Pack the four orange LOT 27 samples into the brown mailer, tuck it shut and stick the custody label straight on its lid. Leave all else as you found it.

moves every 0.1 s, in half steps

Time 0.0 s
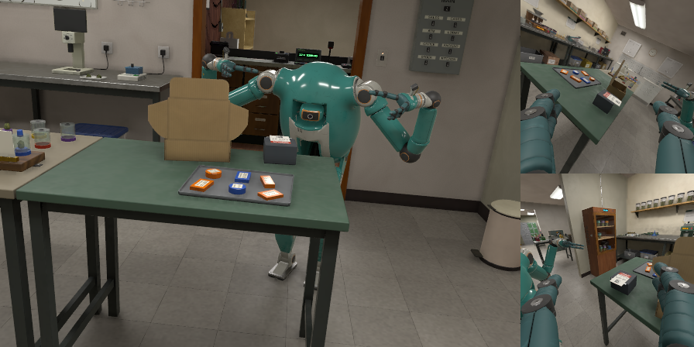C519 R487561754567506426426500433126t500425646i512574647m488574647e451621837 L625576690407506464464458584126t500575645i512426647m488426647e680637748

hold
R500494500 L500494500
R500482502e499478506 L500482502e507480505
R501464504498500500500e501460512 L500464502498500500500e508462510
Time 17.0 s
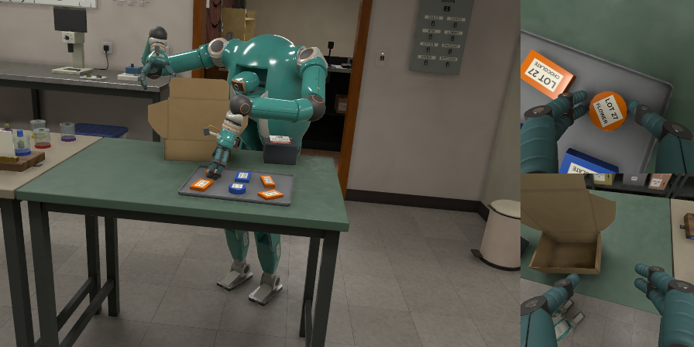C519 R407575703512577437402500481078t500452645i512547647m488547647e382572800 L471628612465593486479507598051t500535645i512467647m488465646e555580661

Lt500498500i500502500m500502500
Lt500495499i500503499m500505499
Lt500490497i500506498m500509498
Lt500488497i500508498m500510498
Lt500487498i500508499m500513498
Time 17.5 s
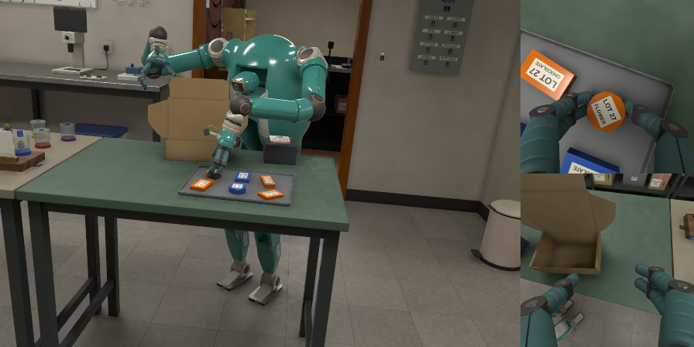C519 R407575703512577437402500481078t500452645i512547647m488547647e382571800 L472628612465593486479507597045t500531644i512472645m488467646e555580661

Lt500488498
hold
L501498501
L506488505
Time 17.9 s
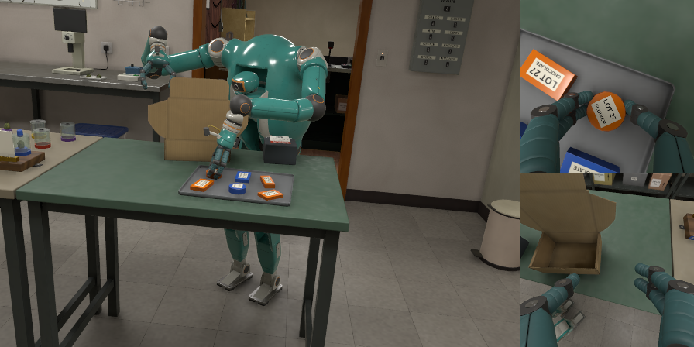C519 R407575703512577437402500481078t500452645i512547647m488547647e382571800 L472628612465593486479507597044t500531645i512472646m488467646e555580661

L516474512501500501500
L538458526503502503500
L562452542504502504500e577500505
L579456558506502505500
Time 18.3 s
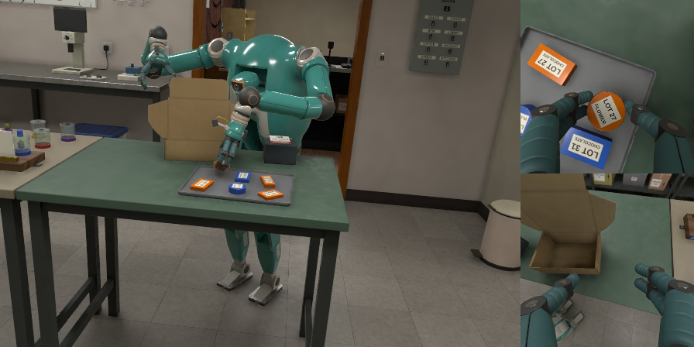C519 R407575703512577437402500481078t500452645i512547647m488547647e382571800 L477622616464592487479506598044t500531645i512472646m488467646e566579660

L587466571509502505500
L586474581510500504500
L579476588511496502500
L567474596513490501500e584492530
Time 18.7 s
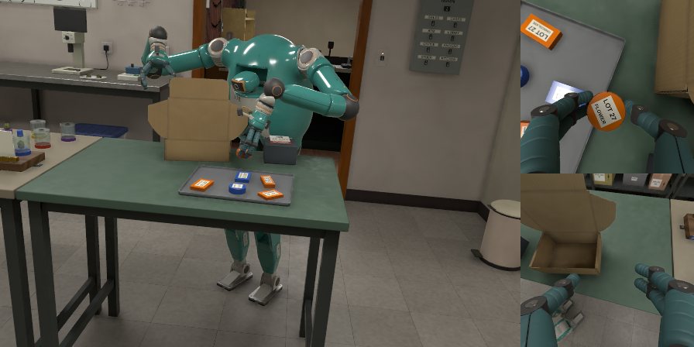C519 R407575703512577437402500481078t500452645i512547647m488547647e382571800 L497614634460591492478499598044t500531645i512472646m488467646e588577666

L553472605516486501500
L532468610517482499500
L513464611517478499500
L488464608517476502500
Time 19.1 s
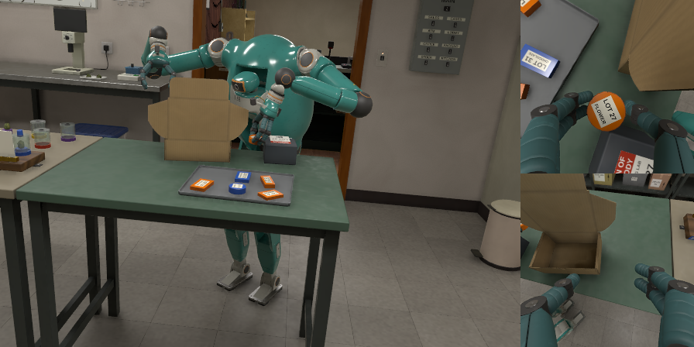C519 R407575703512577437402500481078t500452645i512547647m488547647e382571800 L505607657461592496466489593044t500531645i512472646m488467646e599575670

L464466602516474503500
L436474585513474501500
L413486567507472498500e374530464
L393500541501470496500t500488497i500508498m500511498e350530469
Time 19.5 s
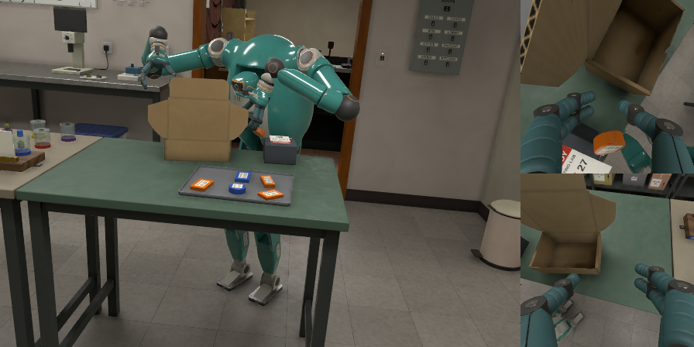C519 R407575703512577437402500481078t500452645i512547647m488547647e382571800 L493602676460592496449481584028t500522643i512477645m488476645e582579664

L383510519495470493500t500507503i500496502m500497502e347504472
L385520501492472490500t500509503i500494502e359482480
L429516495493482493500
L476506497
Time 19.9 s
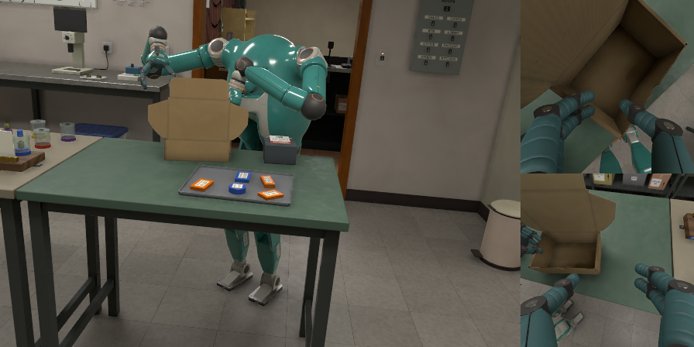C519 R407575703512577437402500481078t500452645i512547647m488547647e382571800 L471605678468594486433488573036t500527645i512474647m488474647e555578660

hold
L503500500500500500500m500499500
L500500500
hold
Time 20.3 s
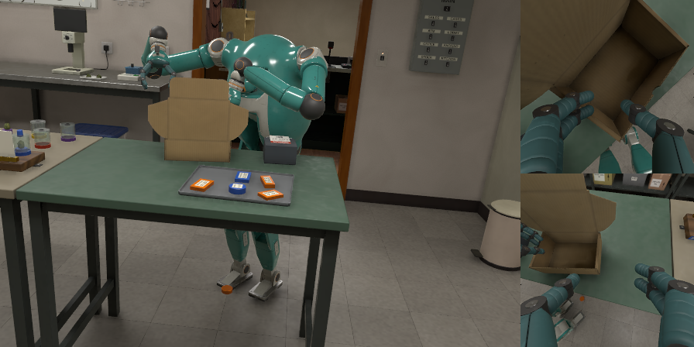C519 R407575703512577437402500481078t500452645i512547647m488547647e382571800 L471605678468593485432488573037t500528645i512473647m488473647e554578660

hold
B499498500
B496495500
B493490500
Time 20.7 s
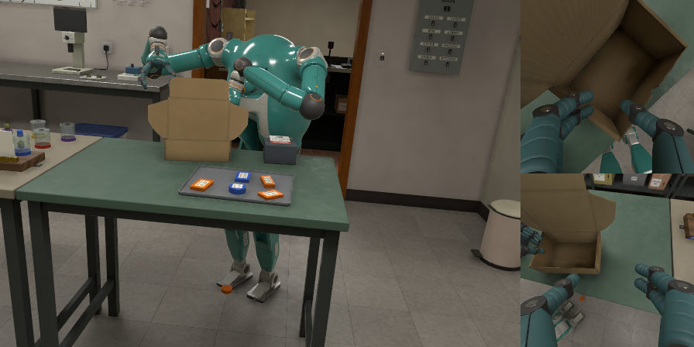C519 R407575704512577437402500481078t500452645i512547647m488547647e382571801 L471605678468593485432488573038t500528645i512473647m488473647e554578661

B489485500
B486481500
B483477500
B480473500
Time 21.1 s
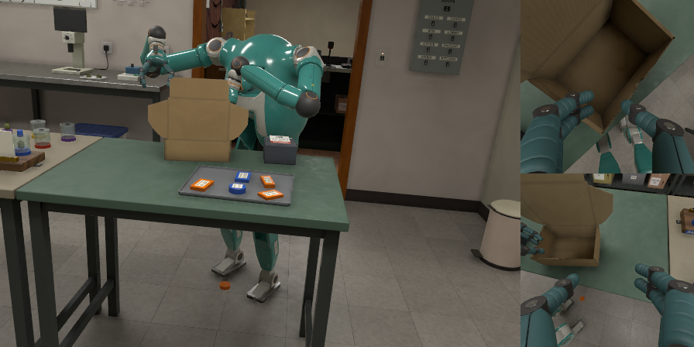C519 R404575713512577437402500481078t500452645i512547647m488547647e379571810 L467605687468593485433488573038t500528645i512473647m488473647e550578670

B478469499
B476467499
B474465500
B473464500
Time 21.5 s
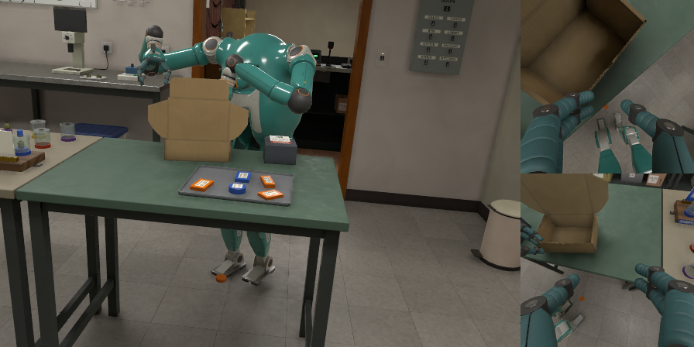C519 R398575728512577437402500481078t500452645i512547647m488547647e373571826 L462605702468593485433488573038t500528645i512473647m488473647e544578686

B472463500
B472462499
B473462499
B474463500
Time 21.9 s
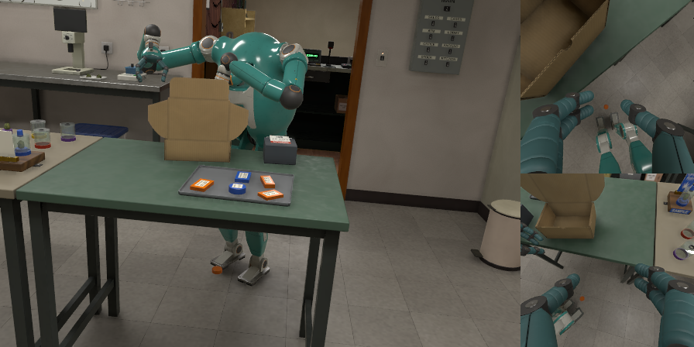C519 R390575749512577437402500481078t500452645i512547647m488547647e366571845 L454605723468593485433488573038t500528645i512473647m488473647e537578705

B474465500
B476468500
B478470500
B480473500
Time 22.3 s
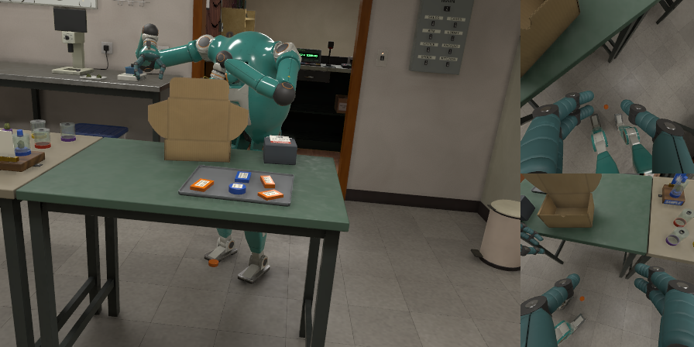C519 R385575764512577437402500481078t500452645i512547647m488547647e360571862 L449605738468593485433488573038t500528645i512473647m488473647e531578722

B483477499
B486481499
B489485500
B493490500
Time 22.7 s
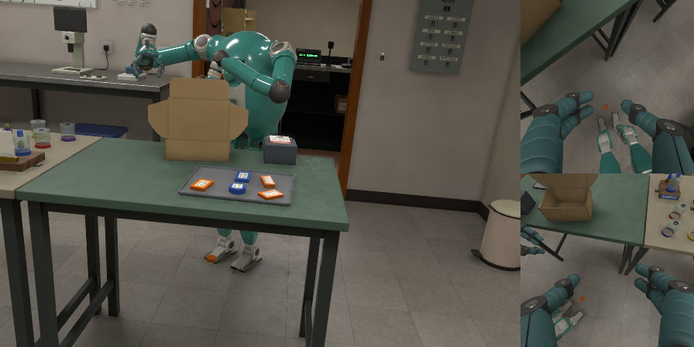C519 R381575776512577437402500481078t500452645i512547647m488547647e356571872 L444605750468593485433488573038t500528645i512473647m488473647e528578732

B496495500
hold
hold
hold
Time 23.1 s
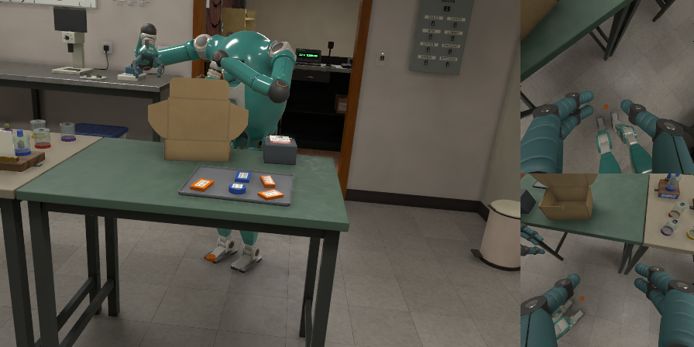C519 R380575777512577437402500481078t500452645i512547647m488547647e356571874 L444605751468593485433488573038t500528645i512473647m488473647e527578734

hold
hold
R500508500 L502516504500506500500t500508500i500492500m500492500
R500518500 L505536510500514500500t500514500i500486500m500486500
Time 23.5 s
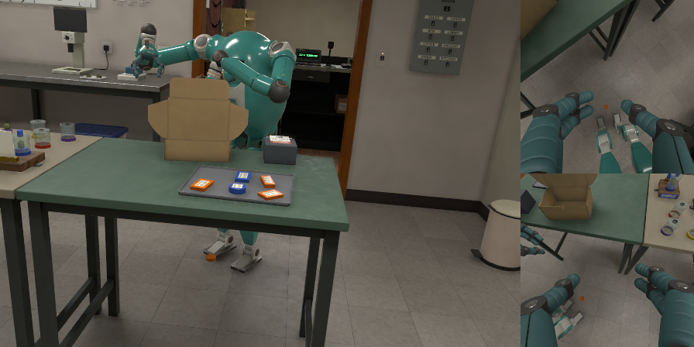C519 R380575778512577437402500481078t500452645i512547647m488547647e356572874 L444605752468593485433488573038t500528645i512473647m488473647e528579734

R500534500 L509566516499526499500
R500544500 L513588522497536500500
R501552501 L516604527497542500500
R500554500 L517608529497544500500
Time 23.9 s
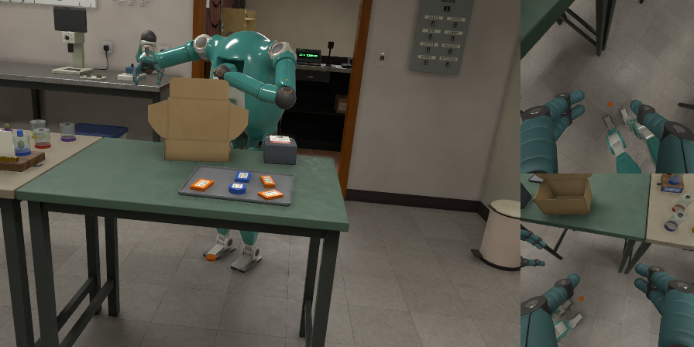C519 R380584778512577437402500481078t500452645i512547647m488547647e358576877 L447623756466594492454490588064t500541645i512460647m488460647e536586737

R501554499 L516610530497544497500
R501554499 L517612532497542497500
R500556500 L516610533497542495500
R500556500 L517610532497542495500
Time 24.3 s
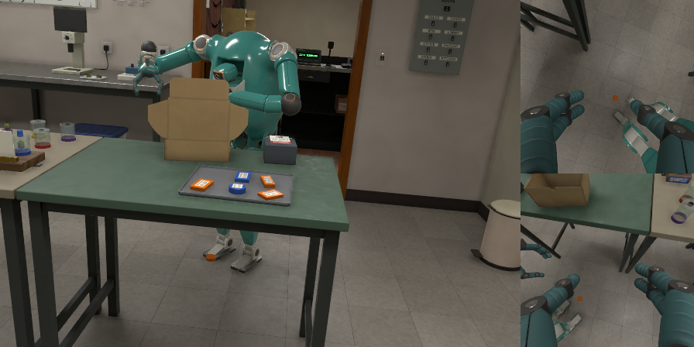C519 R380595777512577437402500481078t500452645i512547647m488547647e360582881 L450645762466594500480493598065t500542645i512460647m488459647e541592742

R500554500e516532515 L514608532496542496500
R500556500 L517610532497542497500
R500556500 L516610530497540497500
R500554500 L516608533496540496500
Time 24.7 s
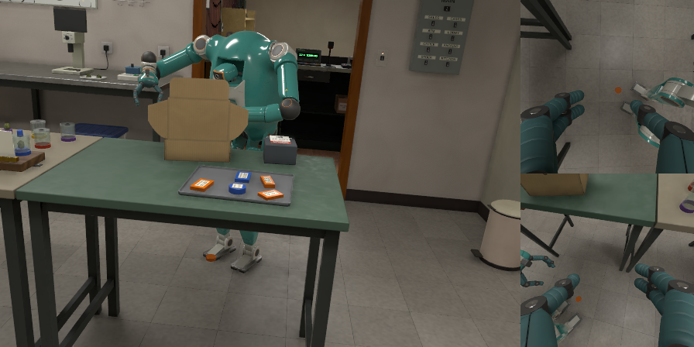C519 R380607777512577437402500481078t500452645i512547647m488547647e364588884 L453669769471595507511496599065t500542645i512460647m488459647e540598746

R500552500 L514602532494538497500
R500550500 L513592528494534497500
R500536500 L511568521496524499500
R501524501 L508540512497514500500
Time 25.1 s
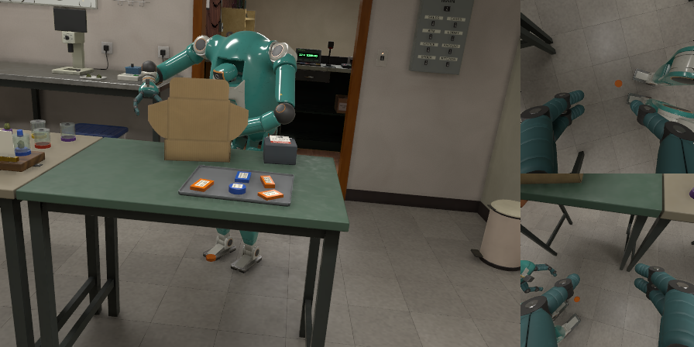C519 R380618777512577437402500481078t500452645i512547647m488547647e366592886 L456691776476596510538500592065t500542645i512460647m488459647e536604750

R500512500 L504518504
R500504500
hold
hold
L500500500
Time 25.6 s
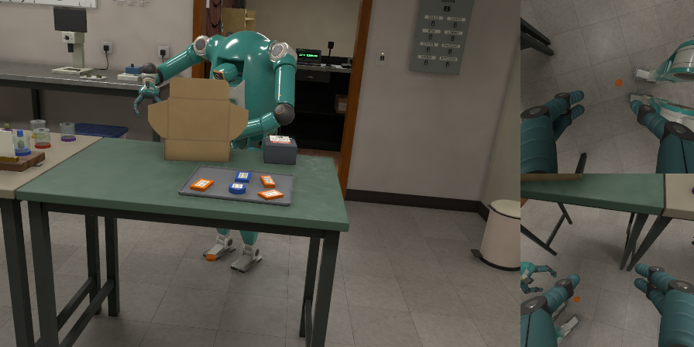C519 R380620778512577437402500481078t500452645i512547647m488547647e367593886 L457693776476597510540500591065t500542645i512460647m488459647e536605751

R500506500 L500506503501500499500
R500516500501500499500e496508502 L503514505e499516499
R500528503e487514502 L503522505501500499500e501528493
R500534503501500499500e483520501 L504530504501500499500e502538489
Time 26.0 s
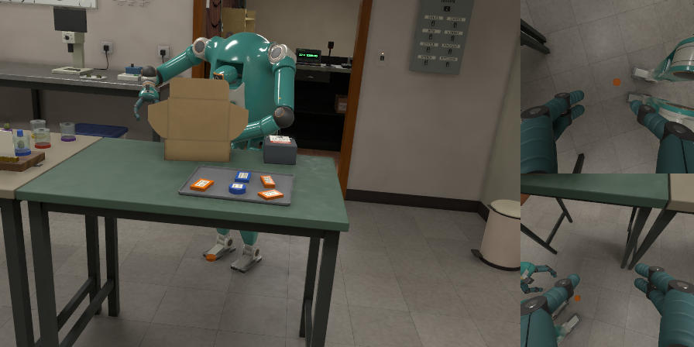C519 R381625778513578438402501481078t500452645i512547647m488547647e366594887 L458698778477597512540498591065t500542645i512460647m488459647e536608751

R500532500e482526500 L500532500e501542484
R500538500e482532500 L500538500e501550484
R500544500500500500500e483538498 L500544500500500500500e501556487
R500546500e486540498 L500548497e499554489
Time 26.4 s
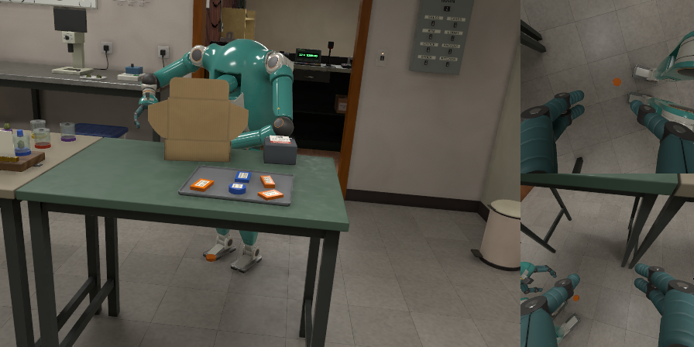C519 R381634778513578439402501481078t500452645i512547647m488547647e362601887 L458707778477597512541498591065t500542645i512460647m488459647e536619748

R500546500e489540501 L499548499e498554490
R500544500e489540501 L499544499e500552492
R500538500e489538498 L498540496e501550493
R500538500e490538499 L500540497e501548493
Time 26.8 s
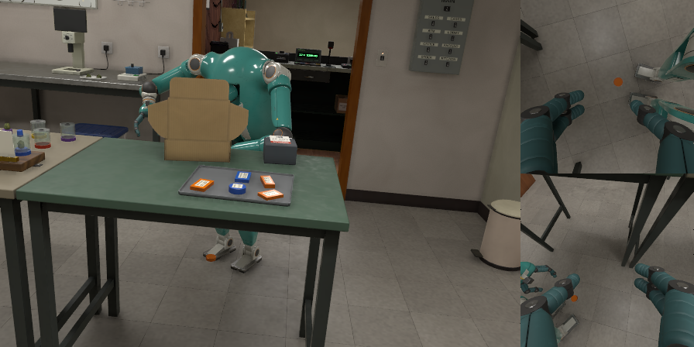C519 R381643778512578438402501481078t500452645i512547647m488547647e360610886 L458715778477597512541498591065t500542645i512460647m488459647e536630747

R500538500e493538499 L499538499e501546493
R500540500e493538499 L499538499e500546494
R499540499e493536499 L499542499e501546496
R499538499e493536499 L500540497e501544496
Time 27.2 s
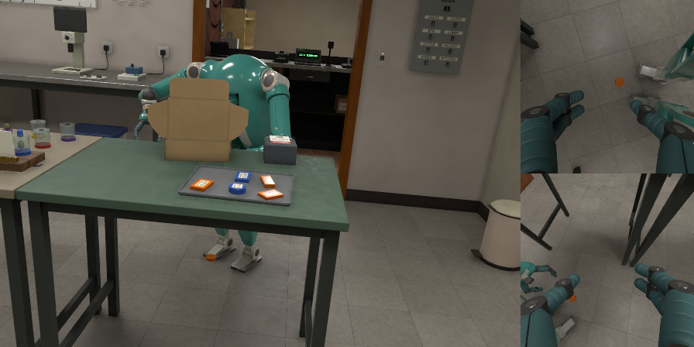C519 R381652778512578438402501481078t500452645i512547647m488547647e358618886 L458725778477597512541498591065t500542645i512460647m488459647e536640745

R500536500e494536500 L499536499e501542496
R500540500e496536502 L500540500499500501500e500542497
R500540500e496536502 L500542500e499542499
R500540500e496536502 L499540499e499542499
